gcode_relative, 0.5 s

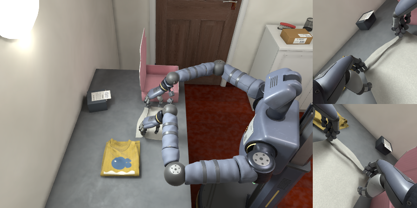R 657 -96 844, -1 0 -100, 89 46 -1, 43, tips 15 18 124, 21 76 125, 4 76 125, -13 76 121, -28 78 110. L 600 89 844, -1 0 -100, -99 -15 1, 43, tips 14 -18 124, 21 -76 125, 4 -76 125, -13 -77 122, -28 -78 109. Base. Camera 255 853 1879, 27 -66 -70, -92 -39 1

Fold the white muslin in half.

T1 G91 G1 X-8.2 Y-2.9 Z-21.9 A0.0 B0.0 C0.0 S43.9
T2 G91 G1 X-8.5 Y-2.8 Z-21.3 A0.0 B0.0 C0.0 S43.3
